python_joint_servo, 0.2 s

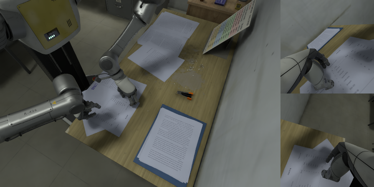R joints 62 66 -71 120 -100 78 -7, 462 -171 67, 17 62 -77, -20 -74 -64, 15, tips 15 29 134, 16 74 135, 7 47 80, -11 44 71. L joints 97 28 -123 123 32 -68 137, 528 -16 17, 0 0 -100, -100 7 0, 48, tips 13 -19 135, 25 -84 136, 7 -83 135, -11 -44 72. Torso joints 640. Base. Camera 829 -322 761, -30 43 -85, 82 57 0
right.servo_j([1.088, 1.148, -1.248, 2.102, -1.752, 1.354, -0.128])
right.gripper.move(0.015)
right.move_thumb(0.015, 0.029, 0.134)
right.move_index(0.016, 0.074, 0.135)
right.move_middle(0.007, 0.047, 0.080)
right.move_ring(-0.011, 0.044, 0.071)
left.servo_j([1.686, 0.484, -2.145, 2.147, 0.554, -1.180, 2.388])
left.gripper.move(0.048)
left.move_thumb(0.013, -0.019, 0.135)
left.move_index(0.025, -0.084, 0.136)
left.move_middle(0.007, -0.083, 0.135)
left.move_ring(-0.011, -0.044, 0.072)
torso.move(0.640)
base.move(0.000, 0.000, 0.000)

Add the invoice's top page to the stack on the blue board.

right.servo_j([1.088, 1.148, -1.246, 2.098, -1.746, 1.353, -0.134])
right.gripper.move(0.014)
right.move_index(0.016, 0.072, 0.135)
left.servo_j([1.680, 0.481, -2.147, 2.141, 0.552, -1.174, 2.387])
left.gripper.move(0.047)
left.move_index(0.026, -0.083, 0.136)
